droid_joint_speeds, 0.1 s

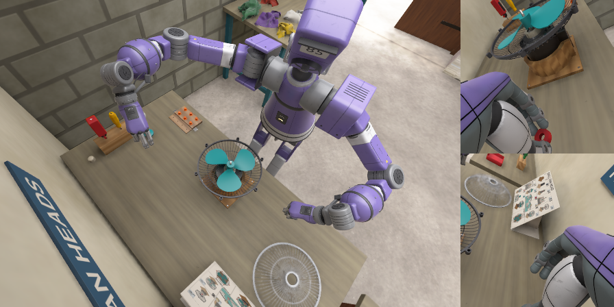R joints 119 63 -92 77 120 -75 -46, 522 -314 377, 0 0 -100, 50 86 0, 42, tips 15 18 124, 23 75 125, 6 75 125, -10 40 66. L joints 14 61 -2 116 91 -77 -53, 343 269 156, -1 0 -100, -23 97 0, 15, tips 15 -29 125, 24 -60 126, 6 -60 126, -10 -40 62. Torso joints 502. Base. Camera 731 147 1040, -45 -25 -86, -59 80 8

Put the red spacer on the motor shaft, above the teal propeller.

[-0.02, -0.12, -0.01, -0.10, -0.01, 0.01, 0.01, 0.56, 0.000, 0.000, 0.000, 0.000, 0.000, 0.000, 0.000, 0.000, 0.000, 0.000, 0.000, 0.000, 0.11, -0.04, -0.07, -0.15, 0.03, -0.04, -0.09, 1.00, 0.000, 0.000, 0.000, 0.000, 0.000, 0.000, 0.000, 0.000, 0.000, 0.000, 0.000, 0.000, 0.000, -0.170, -0.120, -0.41]
